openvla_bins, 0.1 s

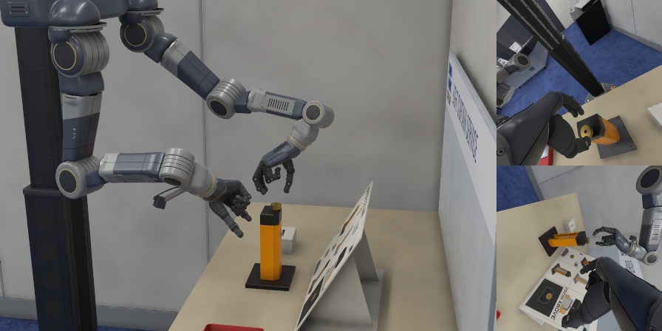R -12 138 1672, 64 76 10, 19 -28 94, 60, tips 15 -4 125, 15 98 125, 6 43 74, -10 41 66, -22 39 60. L 73 62 1924, 2 96 29, 100 -1 -3, 44, tips 14 -17 124, 24 -74 125, 6 -79 126, -10 -41 59, -22 -40 53. Base. Camera 871, -1 -96 -29

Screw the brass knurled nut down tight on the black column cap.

128 128 129 128 128 128 159 128 128 128 128 128 128 128 128 128 128 128 128 128 128 128 126 123 136 126 110 123 137 129 128 128 128 126 128 128 128 128 128 128 128 128 128 128 128 128 128
